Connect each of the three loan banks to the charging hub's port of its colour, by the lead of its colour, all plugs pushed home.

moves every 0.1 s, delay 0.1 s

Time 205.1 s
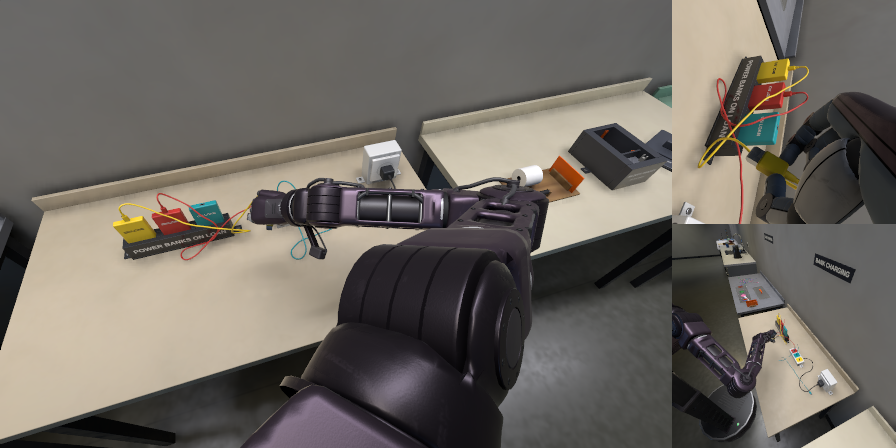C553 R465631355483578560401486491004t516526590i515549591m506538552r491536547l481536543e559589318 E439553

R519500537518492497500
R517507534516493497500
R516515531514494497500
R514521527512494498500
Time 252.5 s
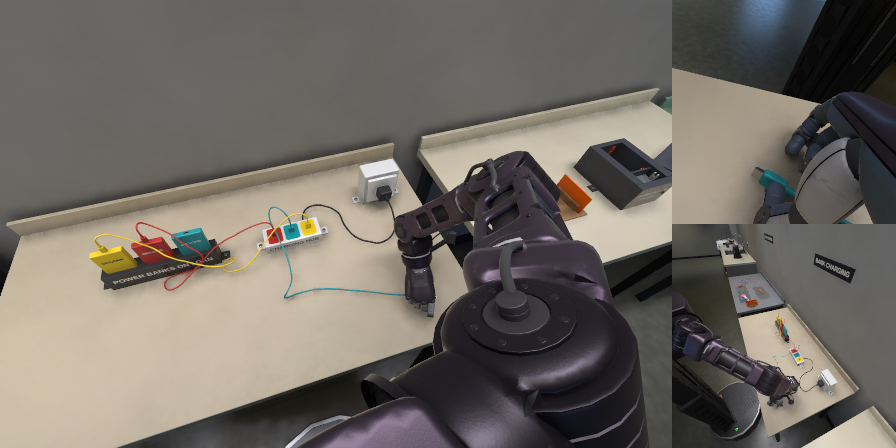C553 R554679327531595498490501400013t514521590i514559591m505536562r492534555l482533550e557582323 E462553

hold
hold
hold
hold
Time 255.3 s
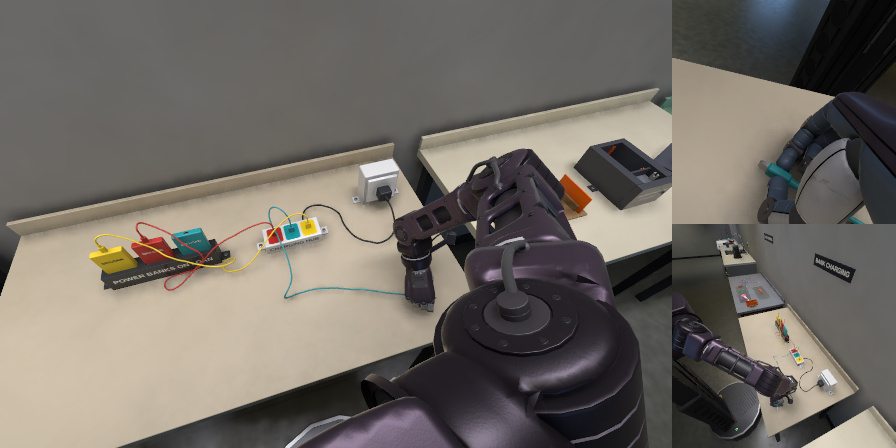C553 R554680328532594508492511401001t514527590i516544591m505536562r492534555l482533550e559580323 E462553

Rt500502498i500497498r500500499l500500499
Rt501506497i501494497m500500498r500500497l500500498
Rt501508497i501493496m500500497
Rr500500498l501500498
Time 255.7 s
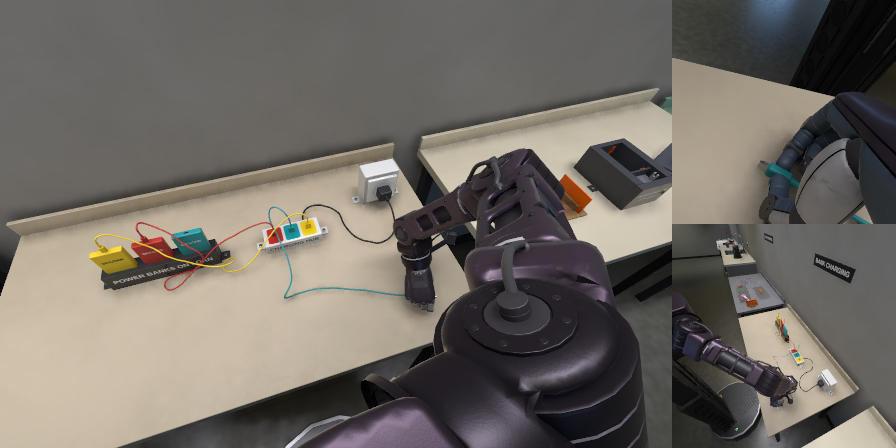C553 R554680328532594508492511401000t515528589i516543591m505536561r491534554l482533549e559580323 E462553

Rt501508497i502492496m500500497r500500498l501500498
Rr500500498
Rm500500497r500500498l500500498
R499499500t501509497r500500498l500500498
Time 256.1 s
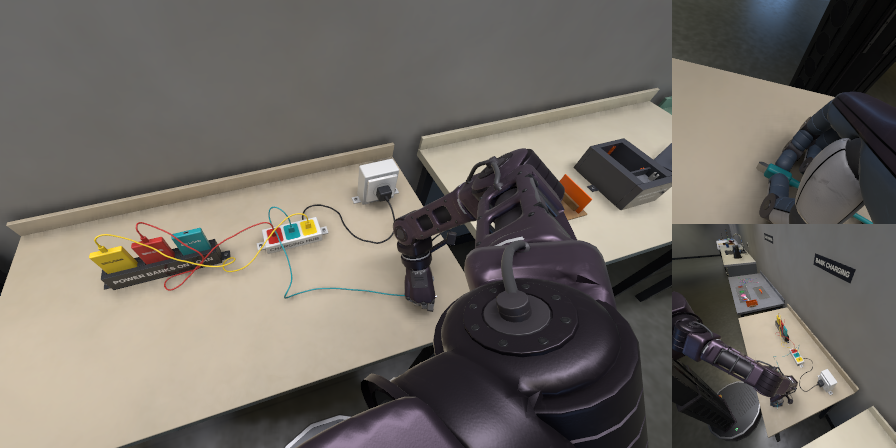C553 R554680328532594508492511401000t515528590i516543591m506536558r491534551l483533547e559580323 E462553

R497498501
R493497504501499500500i502492495m500500498r500501498l500501498
R487496507502497500500
R480497511503495500500
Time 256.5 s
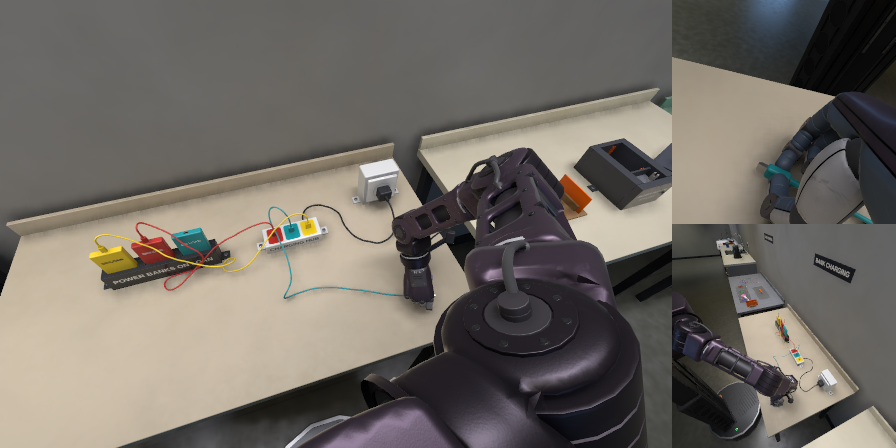C553 R553679329532594508493511401000t514528590i516543592m506536555r492534549l482533544e558579324 E462553

R474498515504492500500i502492494m500501498r500501499l500501499e481500508
R470499517505490500500
R469500518506490500500
R470500517506490501500
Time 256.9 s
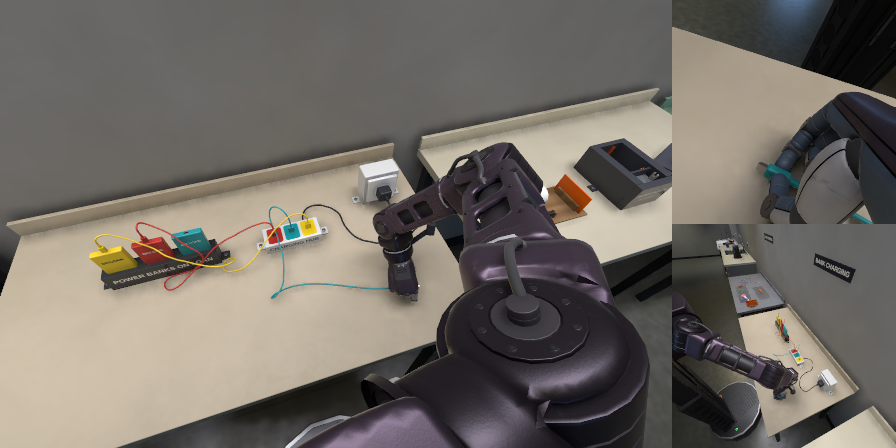C553 R542678336531594518504517402000t514528590i516543592m506537553r492535548l482535543e550580327 E462553

R470500517506490501500r500501499
R473500516505491500500
R476500514504493500500
R483501509503495500500
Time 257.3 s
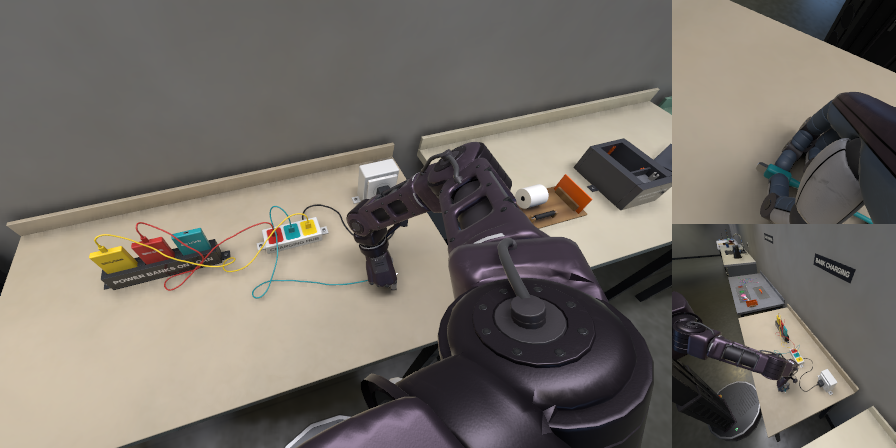C553 R531679344527592528517524405000t514528590i516543592m506537553r492536547l482535543e542582328 E462553

R489501505
R495501502
hold
hold
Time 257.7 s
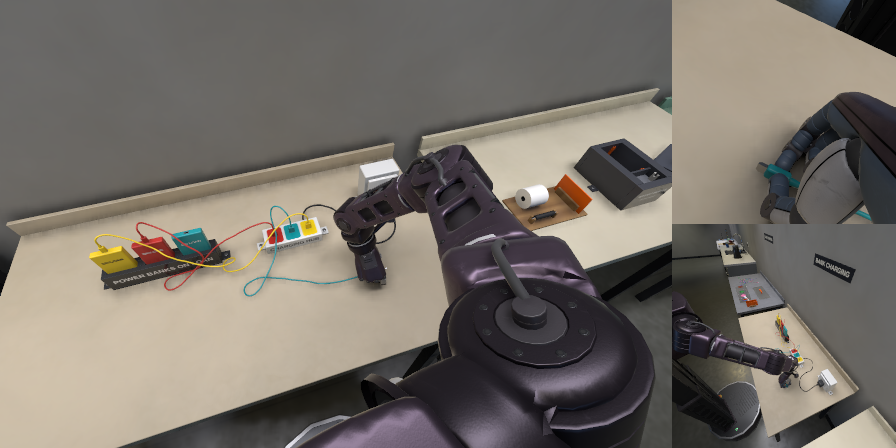C553 R527679346526592531520526406000t514528590i516543592m506537553r492536547l482535543e539582329 E462553

Rt501508496
Rt501504498i501496497
R500499499t500499500i500501500
Rt500497500i500502500
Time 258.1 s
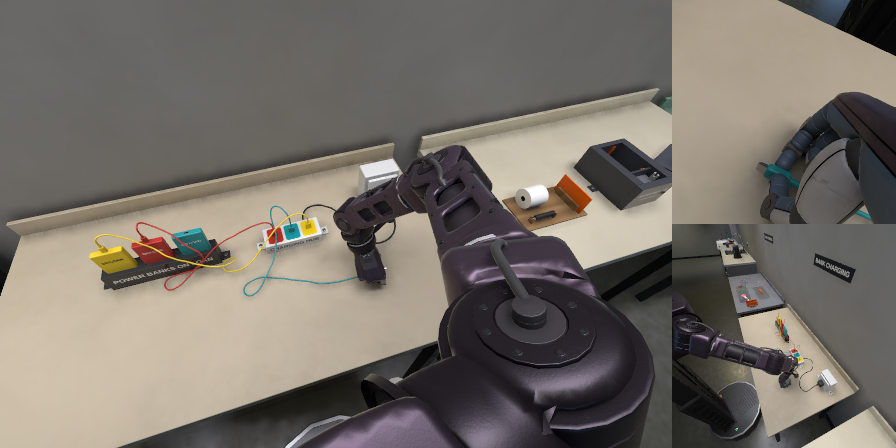C553 R527679346526592531520526406000t514528590i516543592m506537553r492536547l482535543e539583328 E462553

Rt500495500i499504500
Rt499489500i498515500m500499503r500500501l500500501
Rt499492501m500499506r500499503l500499503
Rt500498500i499509500m500499507r500497504l501498504
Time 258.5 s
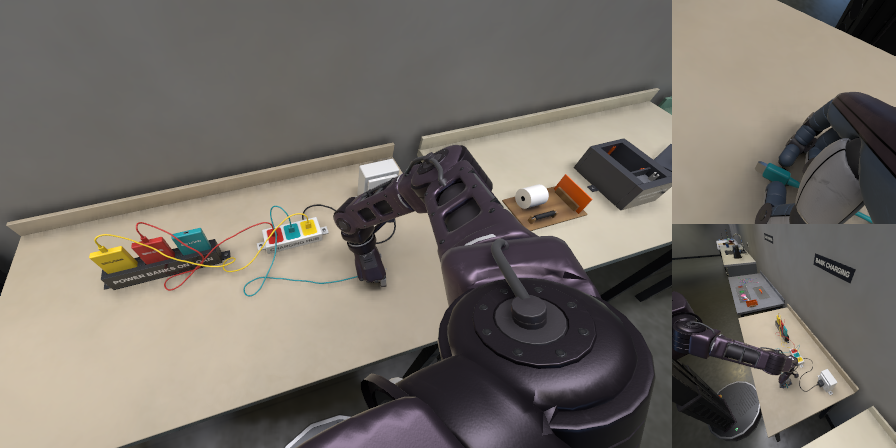C553 R527679346526592531520526406015t514518591i514555592m506536556r492536548l481535544e539582329 E462553

Ri499505500m500500505r500499505l501499504
Rm500500504l500500503
Rt500501500r500500503l500500502
R500499499498500500500
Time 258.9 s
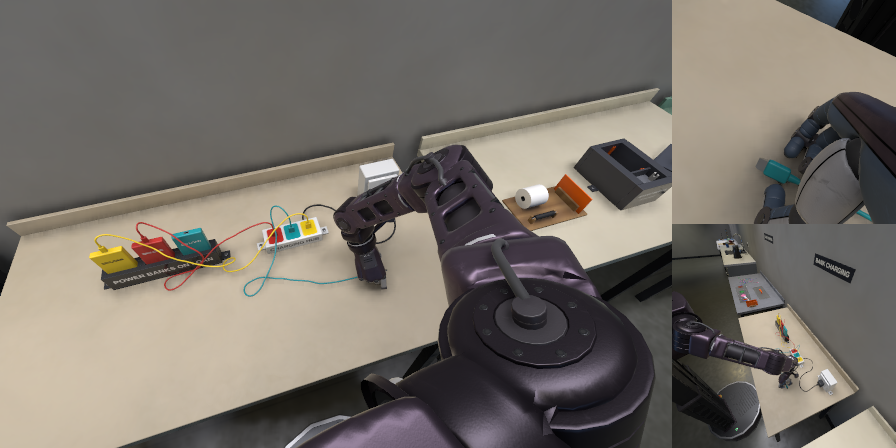C553 R527679346526592531520526406014t514520590i514558591m506536561r492534553l482533548e539582329 E462553

R500499499496500499500r500500502l500500501
R500499499493500498500l500500501
R499499498491500498500i500499500r500500501
R499498498489500498500
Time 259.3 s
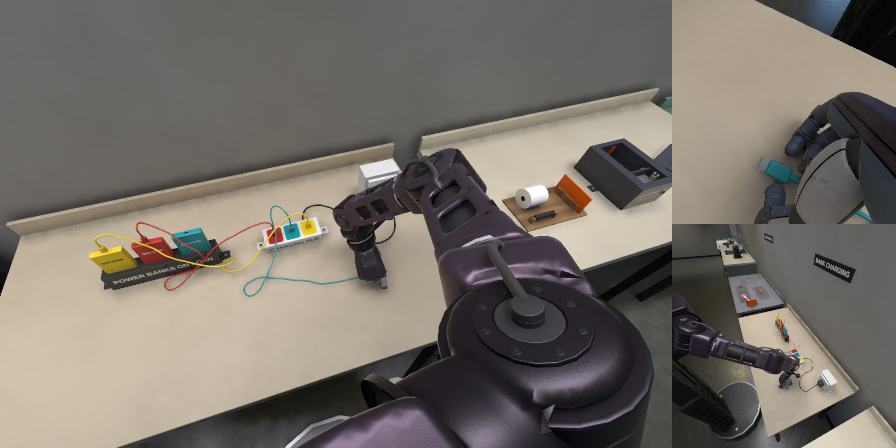C553 R527679346527593524520519404015t514520591i514560592m506536562r492534555l482533549e537584328 E462553

R500498498489500498500
R500499498490500497500
R500499498492500498500e481509496
R499499498495500499500
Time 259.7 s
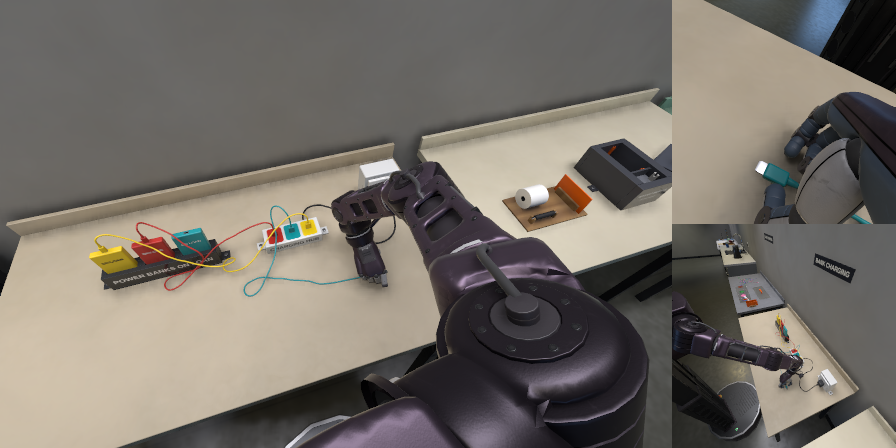C553 R527679345530595508521502402014t514520591i514559592m506536562r492534555l482533550e529589326 E462553

hold
hold
hold
R499500499
R499502499
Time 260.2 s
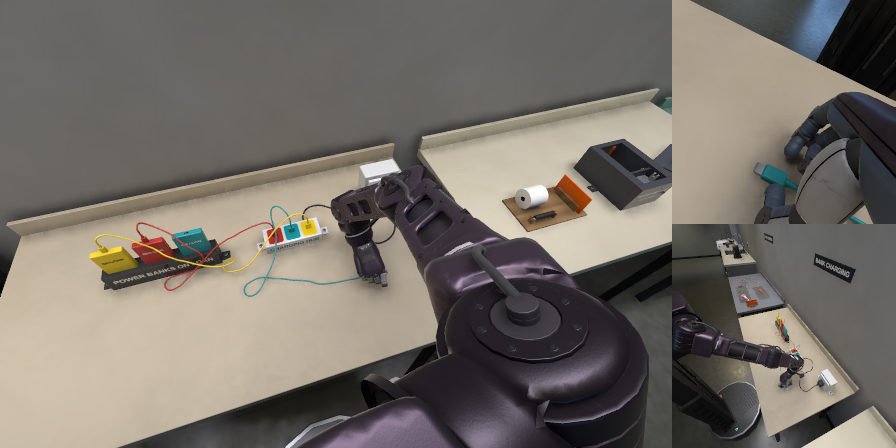C553 R527679345531595507521500402014t514520591i514559592m506536562r492534555l482533550e528590326 E462553

R499504499
R498505498
R498504498
R499502499500499500500
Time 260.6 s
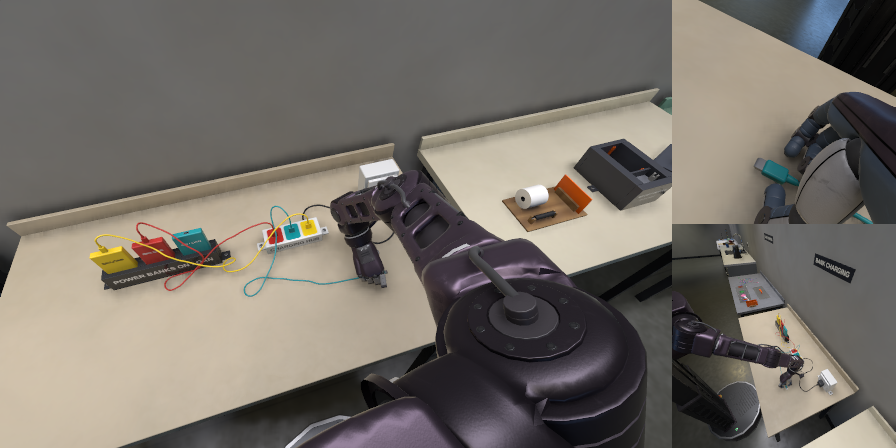C553 R527680345531595507521500402014t514520591i514559591m506536562r492534555l482533550e526591325 E462553

R499502499
hold
hold
Rt499504501i500496501
hold
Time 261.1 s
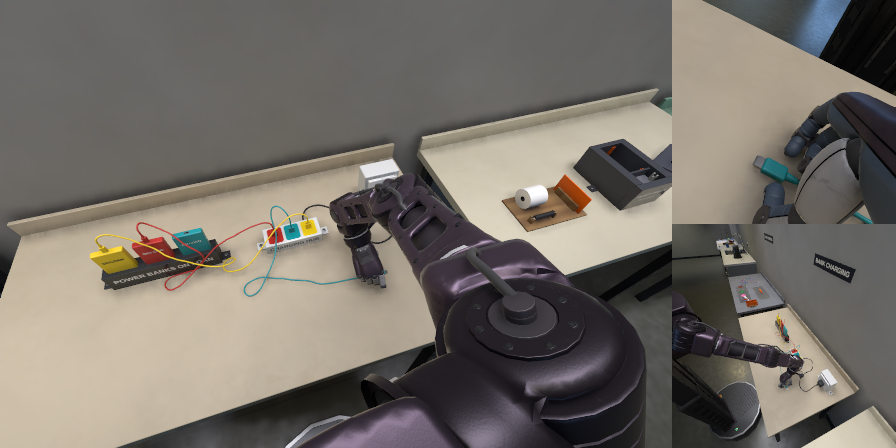C553 R526681345531595507521500402014t515520590i514558591m506536562r492534555l482533550e525592325 E462553

Ri500496501
Rt499503500i500496500
Ri500495500
Rt499498500
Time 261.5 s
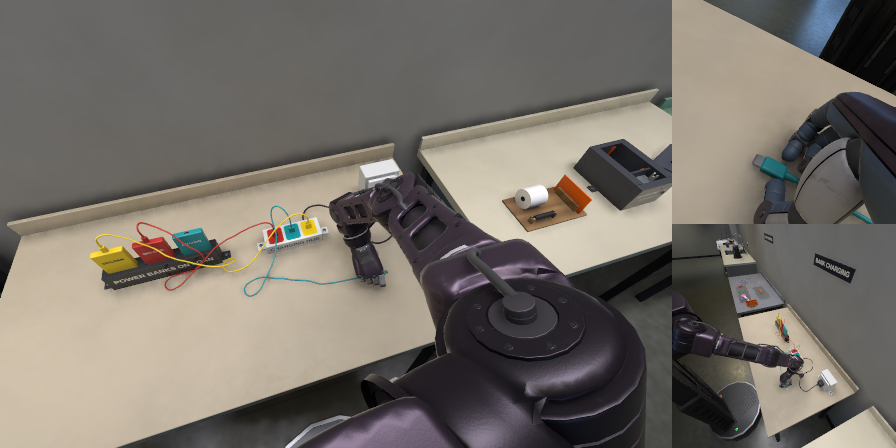C553 R526681345531595507521500402008t515524590i515553591m506536562r492534555l482533550e525592325 E462553

Ri500496501
Ri500496501
Ri500496501
Ri500496501
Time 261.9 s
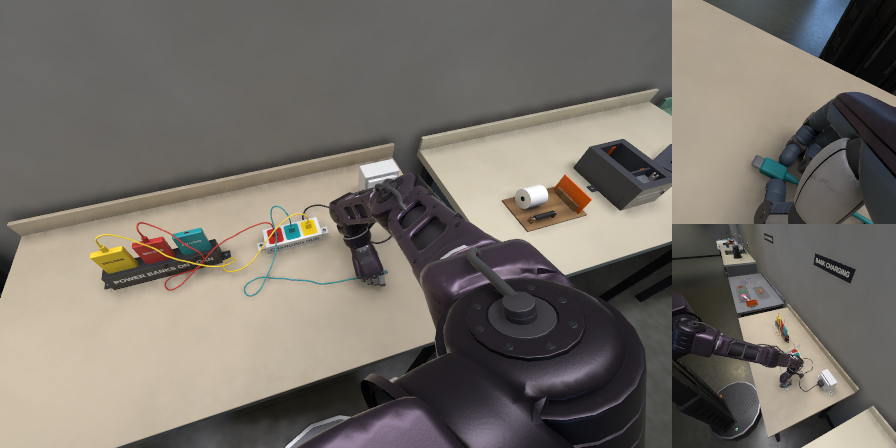C553 R526681345531595507521500402007t515523590i515548591m506536562r492534555l482533550e525592325 E462553

Ri500496500
Rt500504499i501496498
Rt501515494i503488491m500500498r500500498l501500499
Rt503524488i505482484m500500497l501500498
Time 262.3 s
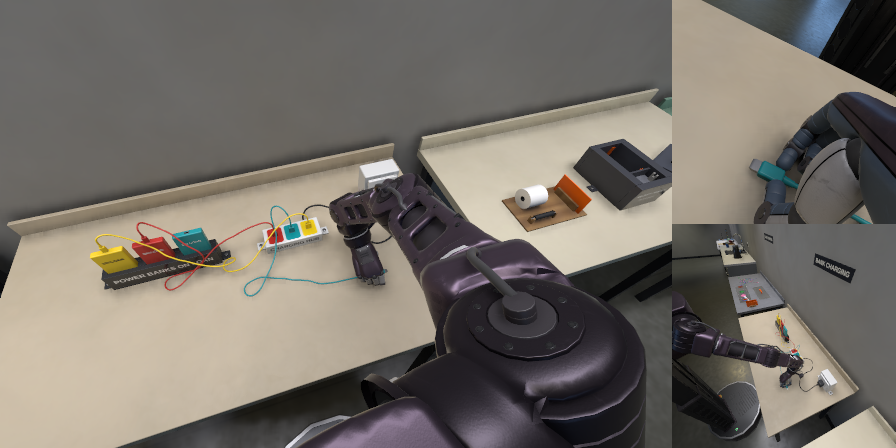C553 R526681345531595507521500402005t515523590i516544591m506536562r492534555l482533550e525592325 E462553

R500500499t503525485i506479480r500500497
R500499498t503526483i506477479m500500497l500500498
R501493499500501501500i506476479r500500498l500500498
R500486499501502502500i506476478m500500497r500500498
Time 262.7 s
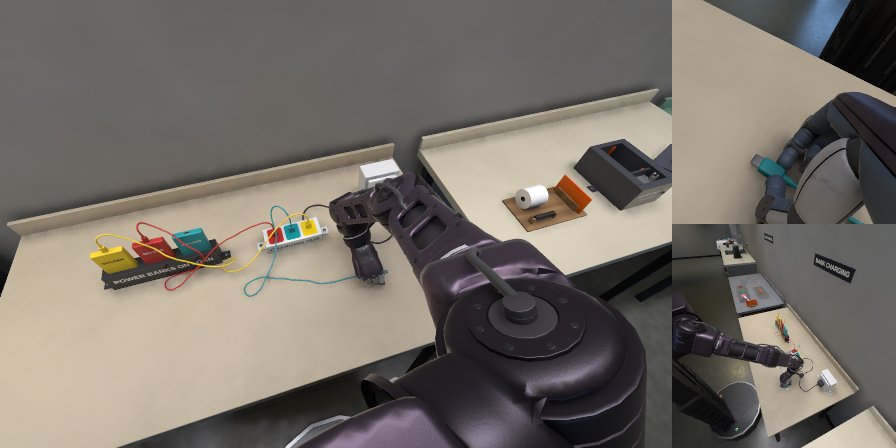C553 R526680345531595507521500402002t516526591i516545592m506536559r492534552l482533547e526592325 E462553

R499477498503503504500t501521486i505478481r500500498l500500498e526470514
R497468497505506507500t500517489i504481485m500500497r500500498
R496460496506509511500t500514492i504483488r500500498l500501498
R495456496507510513500t500516489i504481485m500500498r500500498
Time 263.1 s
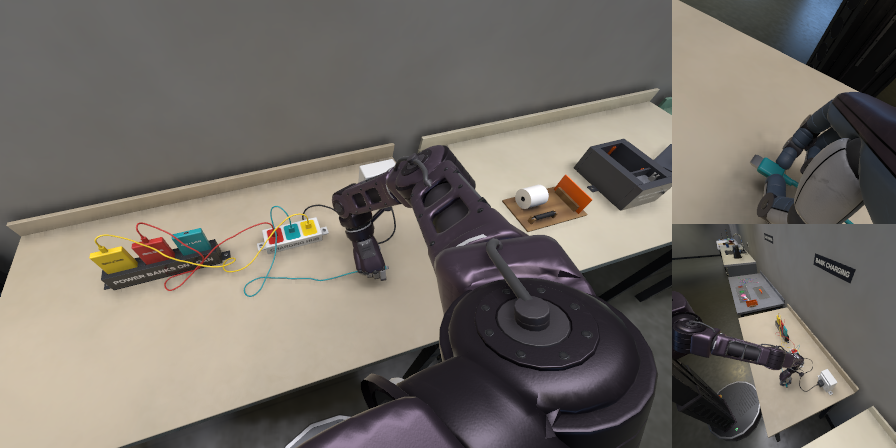C553 R525670344524597510515507401002t516527591i516546592m506536555r492534550l482533545e541576330 E462553

R495455496507510514500t501519487i505479483m500501498r500501498l500501498
R494455496507511514500t502521485i506478480
R494456496507511514500t502523483i506476477l500501499
R495458496507510513500t502524482i507475476m500501500r499501499
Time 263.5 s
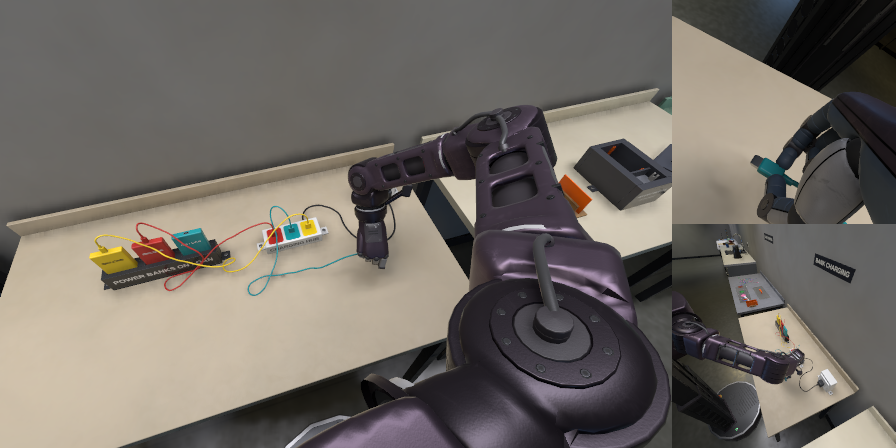C553 R523654344509598517500517401002t516526591i516546592m506537553r492534548l482535543e556566329 E462553

R496465496506508511500
R496475497504506508500
R497486498502504504500
Rt501521485i506478480m500500499r500501499
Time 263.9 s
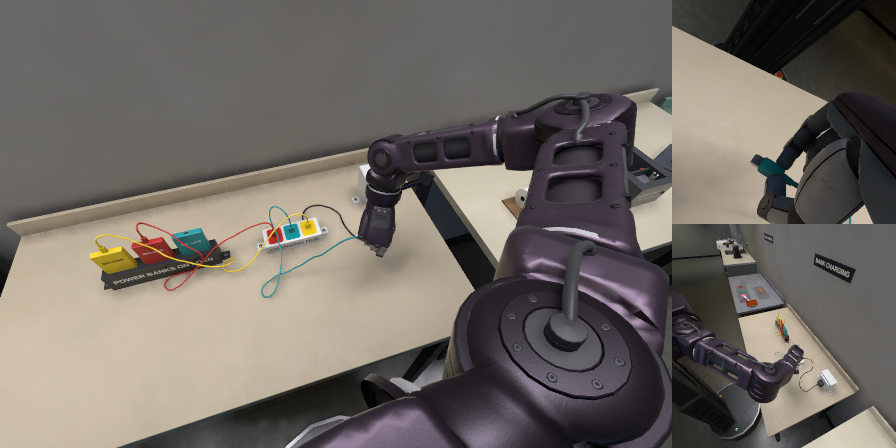C553 R521640343496597526485525404002t516527591i515546593m506538553r491535547l482535543e570559323 E462553

R499499500t500516489i505481485m500500498l500500499
Rt499512493i503484489
Rt499511493i503485490
R499500499500500501500m500500501
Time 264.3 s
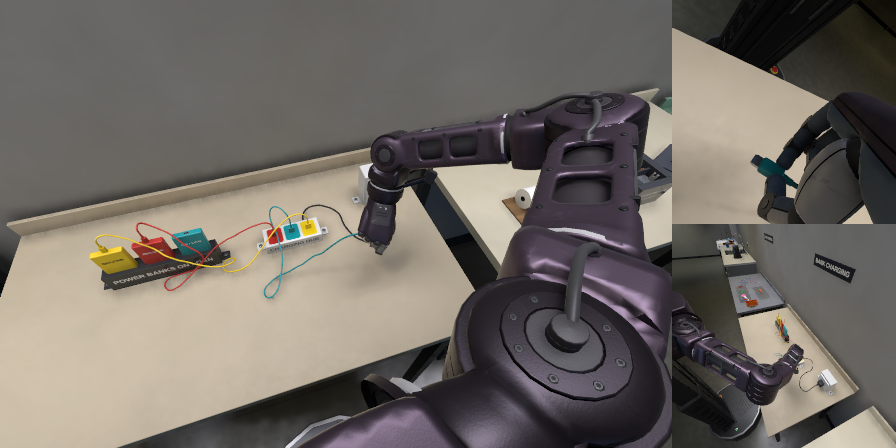C553 R520638343495596526483525405003t516527591i516546593m506538551r491536546l481535542e571558322 E462553

R494499499501501502500
R487498500502502503500
R476496500505504507500e495497504
R466495501506507510500
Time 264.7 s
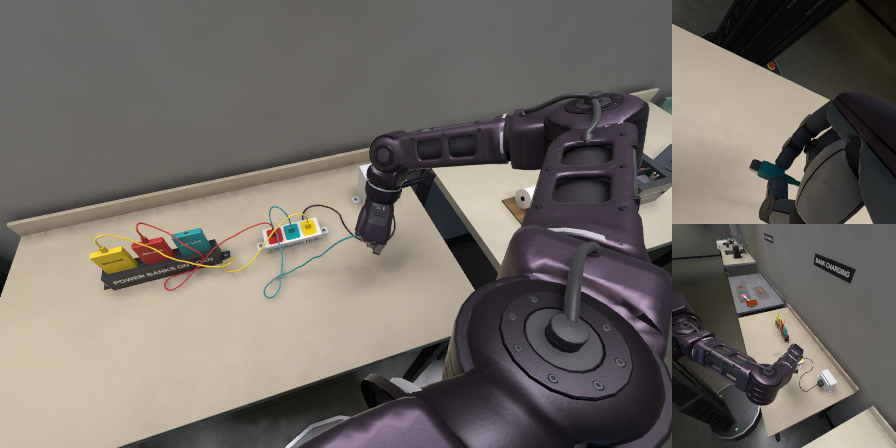C553 R517638343493596528481526405003t514526591i516546593m506538552r491536546l481535542e570558323 E462553

R456493502508509513500
R450493502509510515500t501514492i503484487r500500501l500500501
R447492502510510516500t502517490i504481485
R446492502510510517500t502519488i504480482
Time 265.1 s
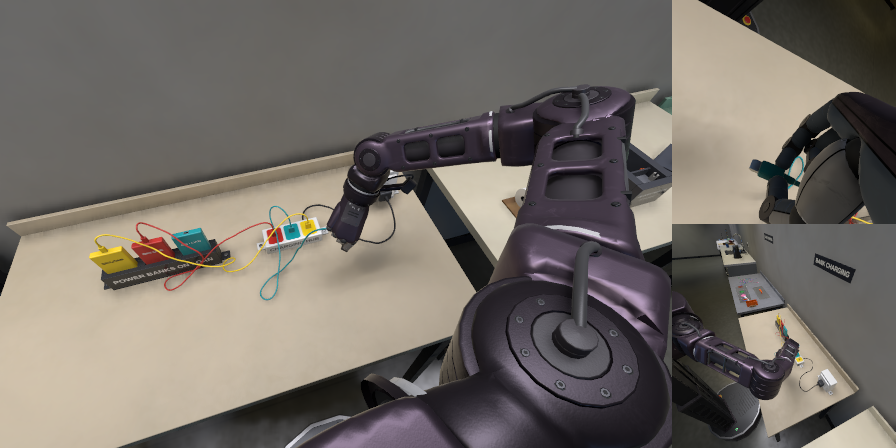C553 R501636344482590539466531411003t514526591i516546593m506538552r491536546l481535542e567558324 E462553

R446493502510511517500t503521486i505478480
R446493503510511517500t503524484i506476477
R445493502510510517500t503525483i506476476
R445493501510510517500
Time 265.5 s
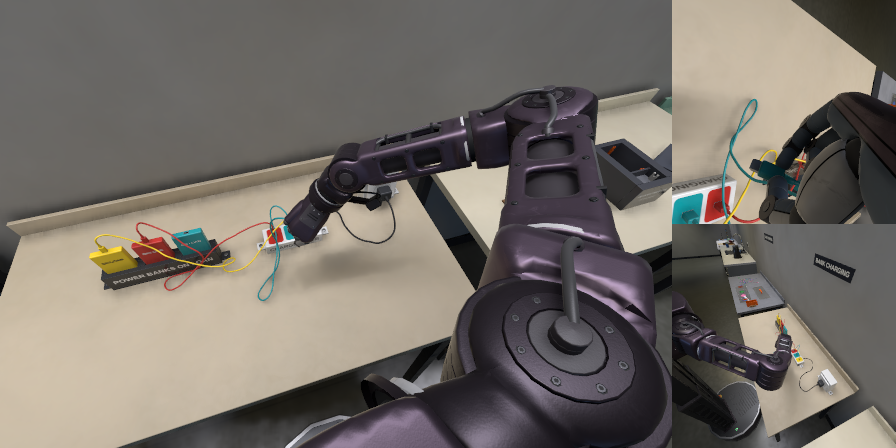C553 R479632347470578554446533423003t514526591i516546593m506538552r491536547l481535543e560560328 E462553

R445493501510510516500t504524482
R447494501510510516500
R451497502509510515500
R455501502508509514500
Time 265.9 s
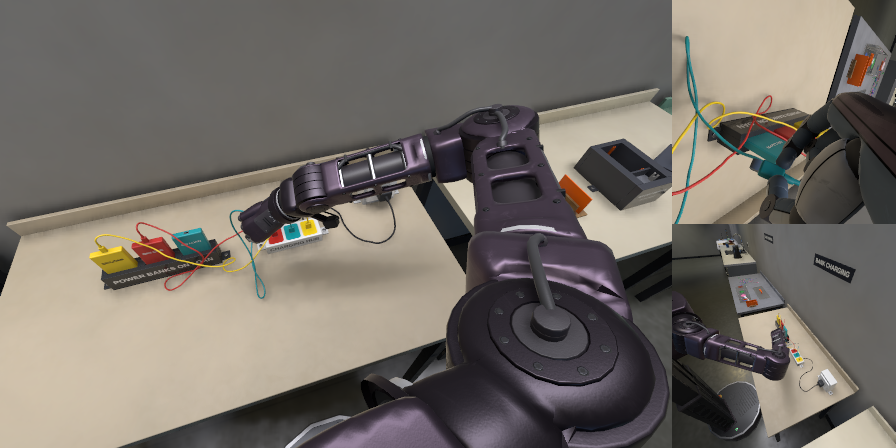C553 R457629348462562569429528435002t515527591i516546593m506538552r491536547l481535543e549570330 E462553

R459504502508508512500
R462506502507507510500
R464508502506506509500
R464509502506506509500
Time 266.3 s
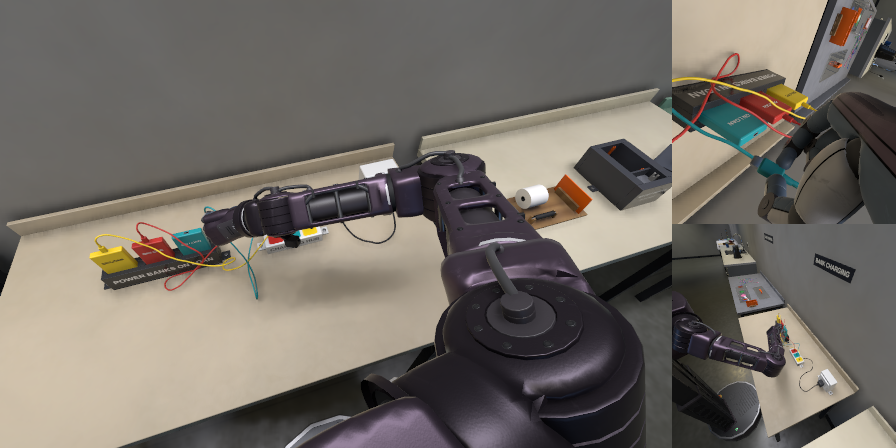C553 R439630349461549578418521446002t516527591i516546593m506538552r491536547l481535543e538586327 E462553

R464509502506506509500
R465509502506506508500
R469508502506506507500
R473508501505505506500
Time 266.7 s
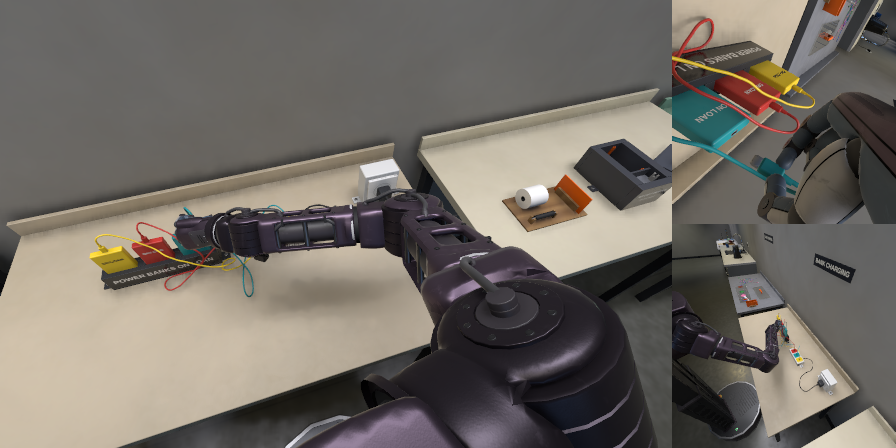C553 R425633351462538584412514454002t516527591i516546593m506538552r491536547l481535543e526598320 E462553

R481506501503504505500
R489504500502503503500
R495501500t502523483i506476477
Rt501519488i505479482r500501499
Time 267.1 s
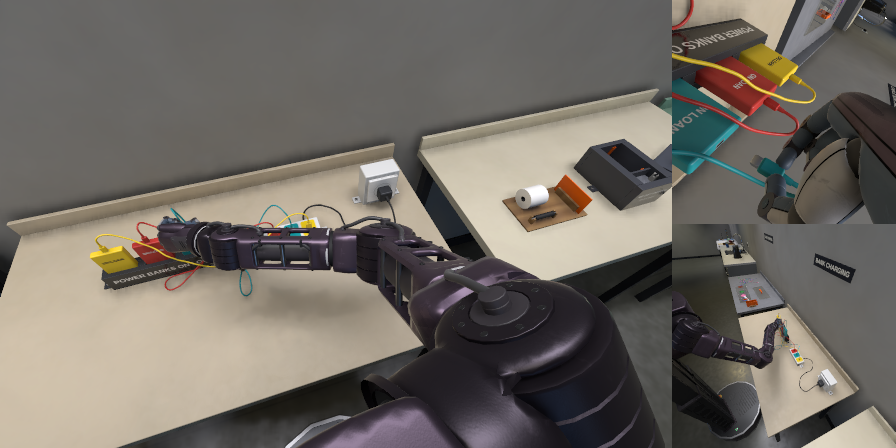C553 R416636352464531588409509460002t516527591i516546593m506538552r491536547l481535543e517606313 E462553

R500499499501500500500t500514491i504482486m500500499r500501498l500501499
Rt499511493i503485489r500501499l500500499
hold
R499501500m500500501r500500501l501499501
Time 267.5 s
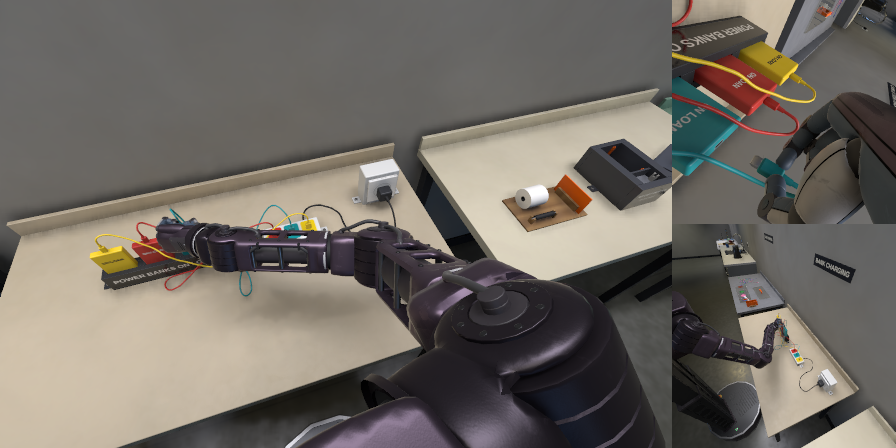C553 R416635352464530588409510460003t515526591i516546593m506538551r492537546l481536542e517606313 E462553

R497503501
R495506504
R492509507
R492510508
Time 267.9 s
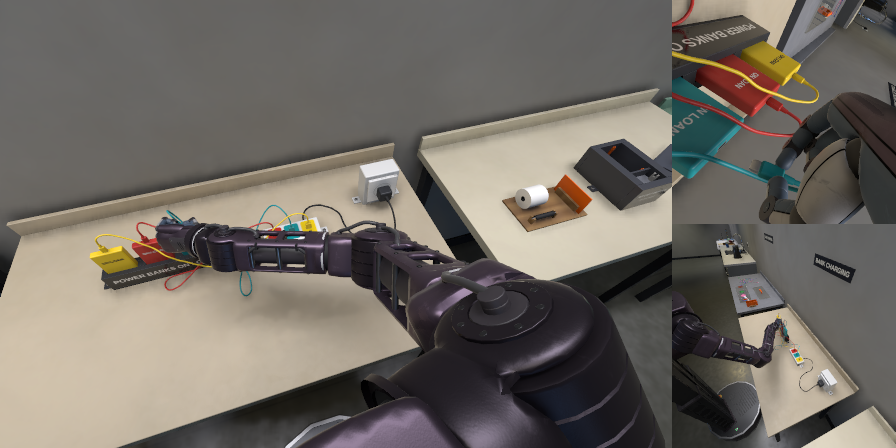C553 R415637353464530588409510460003t514526591i516546593m506538552r492537547l482535543e514606312 E462553

R493510506
R496509503
R498506500
R500503499
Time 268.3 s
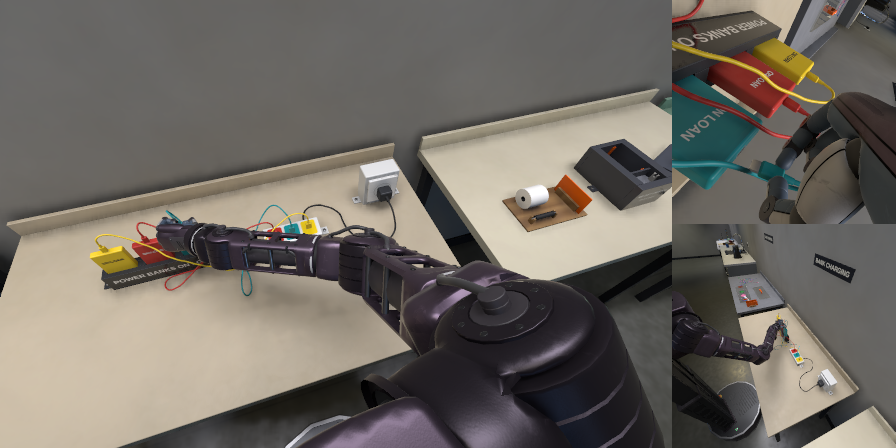C553 R412642356464530588409510460003t514526591i516546593m506538552r492537547l482535543e510607310 E462553

hold
hold
hold
R501499499500500501500
R503499499
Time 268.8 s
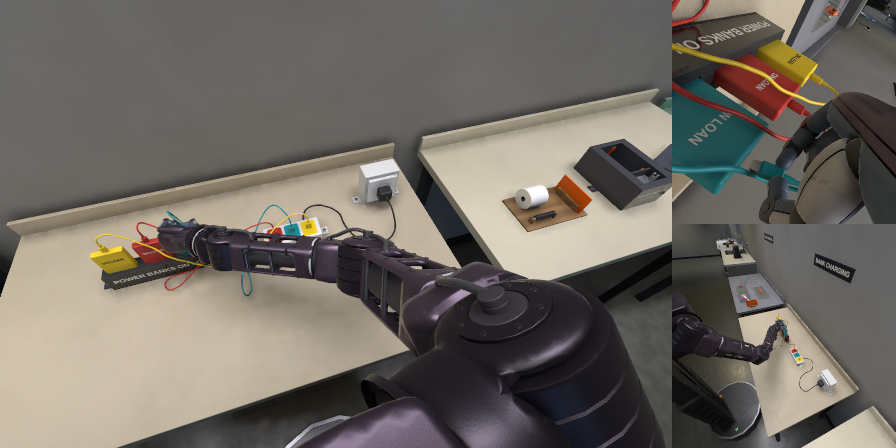C553 R412642356464530588409510460003t514526591i516546593m506538552r492537547l482535543e510607310 E462553

R505499500499500502500
R507499501499500503500
R508499502499500504500t502511494
R509500502499500504500
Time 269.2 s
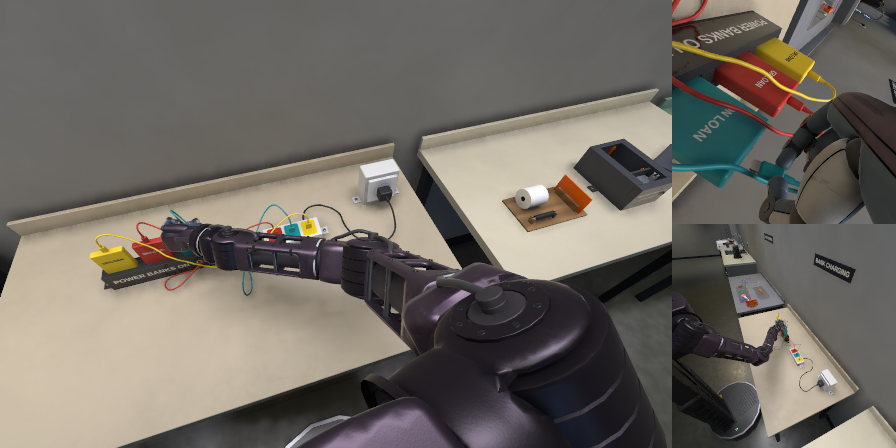C553 R415642357463530588409506460003t514526591i516546593m506538552r492537547l482535543e514609309 E462553

R508499501499500504500
R507500501499500503500
R506499501500500503500
R504499500500500502500
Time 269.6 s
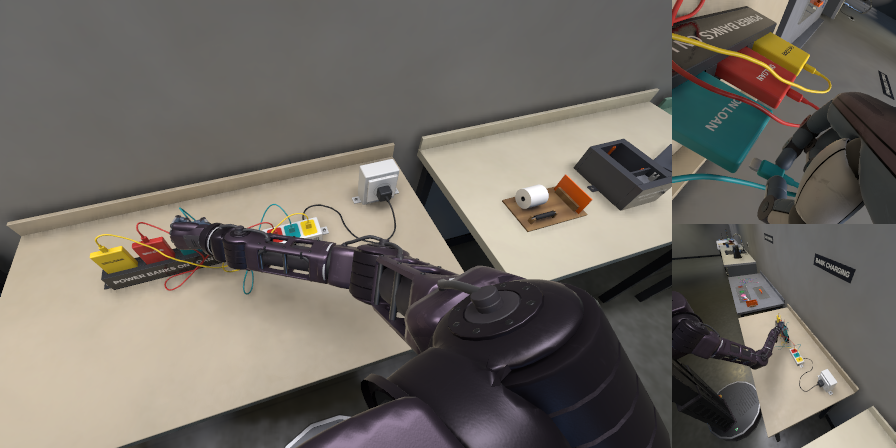C553 R418642358462530587408501460003t515526591i516545593m506538552r492537547l482535543e516610308 E462553

R502499499
hold
hold
hold
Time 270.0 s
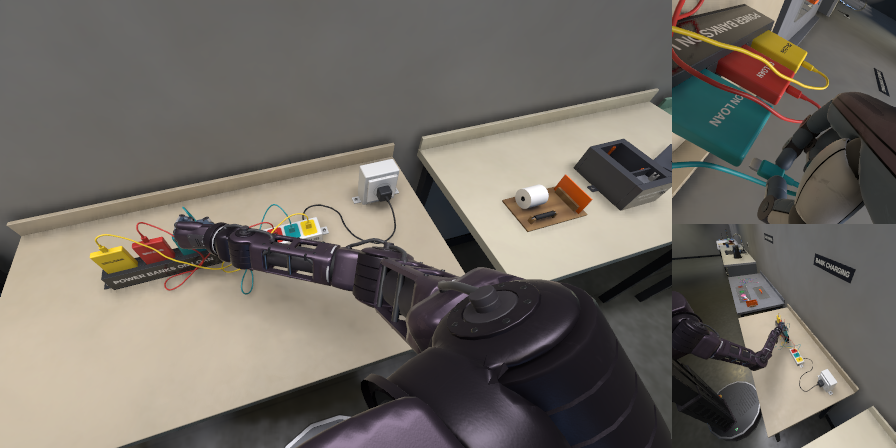C553 R419642358461529587408499460003t515526591i516545593m506538552r492537547l482535543e517611307 E462553

R498500499
R497500498500500501500
R494499497501500502500
R492500496501501503500
R491500496501501503500
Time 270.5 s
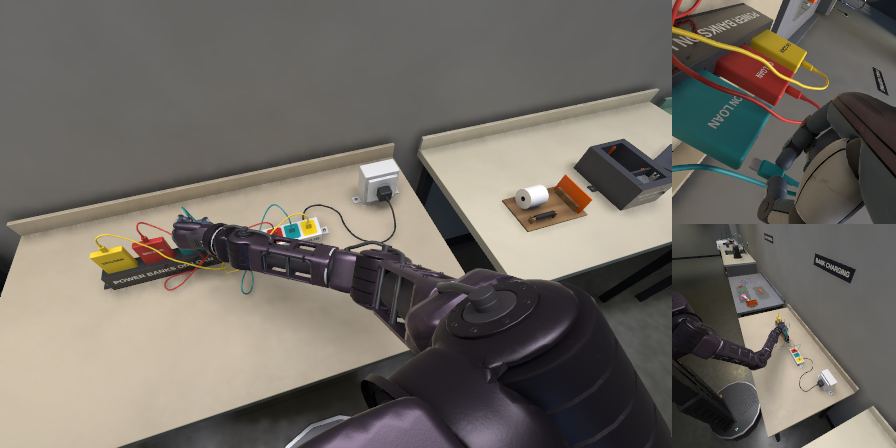C553 R417642357461528588408498460003t515526591i516545593m506538552r492537547l482535543e515613304 E462553

R491500496501501503500
R491500496501501503500
R492501496501501503500
R494500497
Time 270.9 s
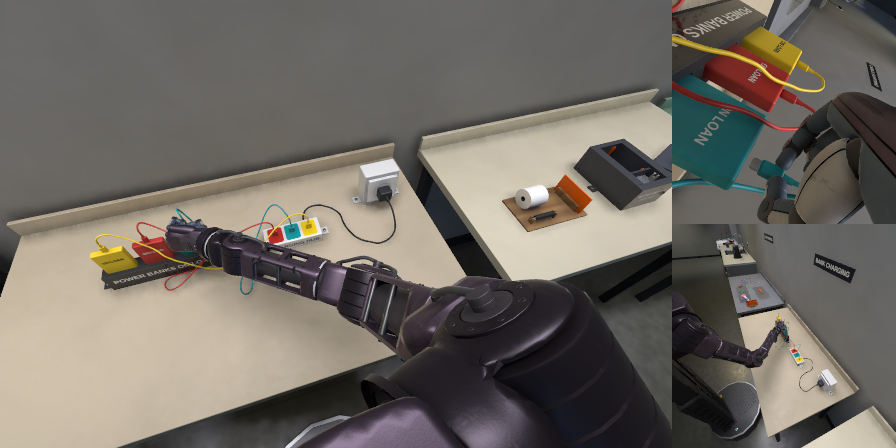C553 R414642357461526588408494461003t515526591i516545593m506538552r492537547l482535543e511615300 E462553

R496500497500500502500
R498500498500500501500
hold
hold
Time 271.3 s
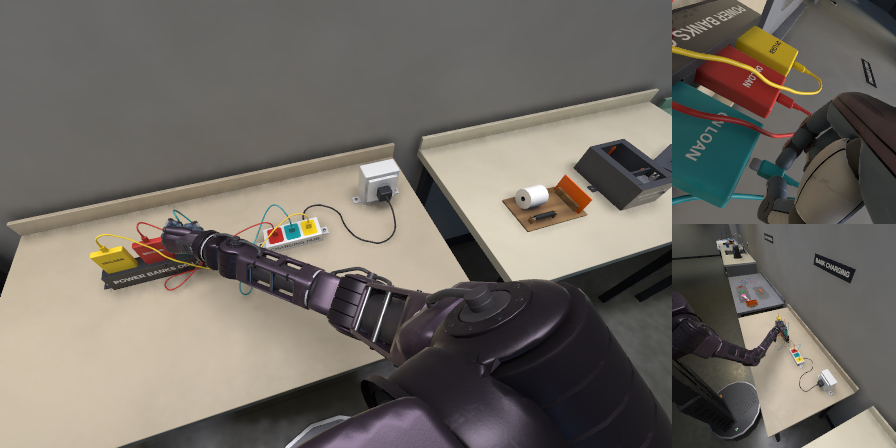C553 R412642356461525589408492462003t515526591i516545593m506538552r492537547l482535543e508616297 E462553

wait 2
R500499499499500500500
R500499499498500499500
R500500499497500499500
R501502499497500499500
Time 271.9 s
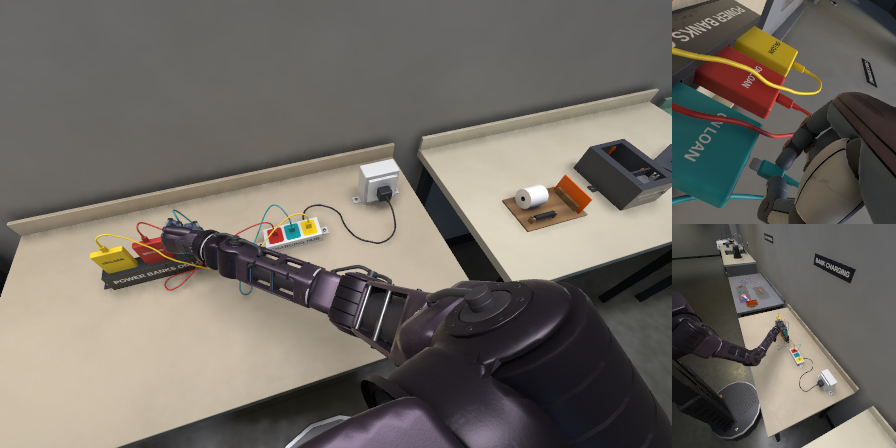C553 R412642356461526588408492462003t515526591i516545593m506538552r492537547l482535543e509616298 E462553

R500502499
R500502499
R500502499
R500503499
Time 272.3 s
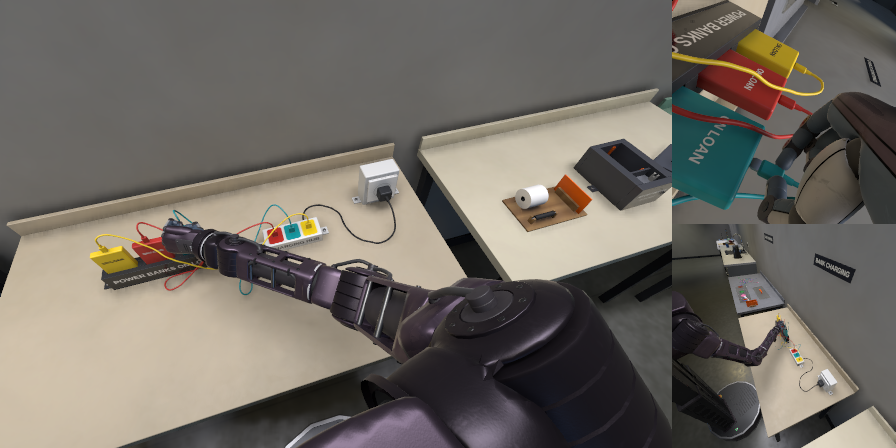C553 R413643356461529588408492462003t515526591i516545593m506538552r492537547l482535543e509615299 E462553

Rt502514493i504484487
Rt502517491i504481484
Rt502519489i505480482
Rt503522486i506478479
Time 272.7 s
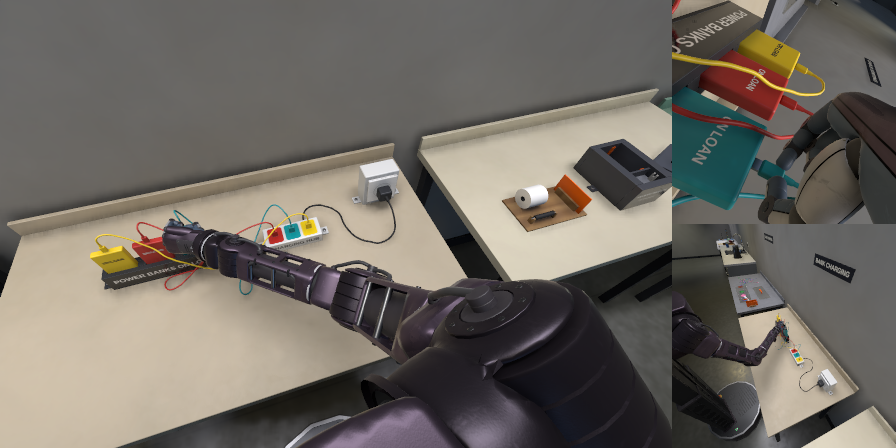C553 R413643356461528588408492462003t515526591i516545593m506538552r492537547l482535543e509615299 E462553

Rt503524484i506477476
Rt504525483i507476475
R500501499
R499500499
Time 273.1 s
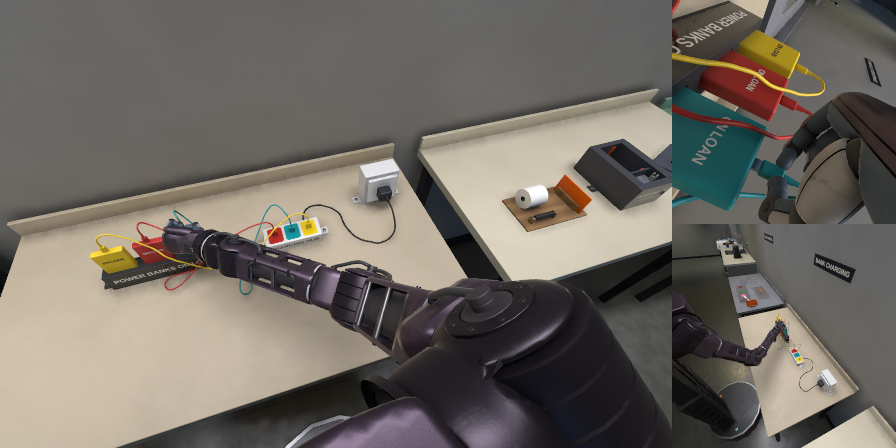C553 R413643356461528588408492462003t515526591i516546593m506538552r492537547l482535543e509615299 E462553

R499500499
hold
R499500500
hold
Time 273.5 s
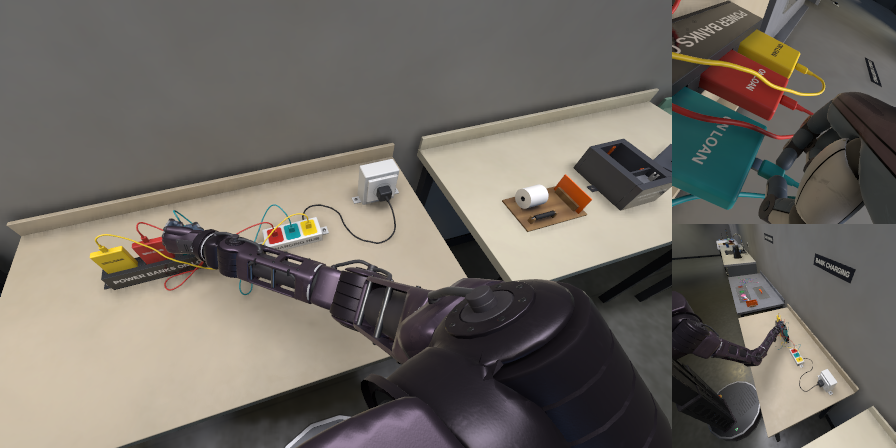C553 R413643356461529588408492462003t515526591i516546593m506538552r492537547l482535543e509615299 E462553

R499501499
R499502499
hold
hold
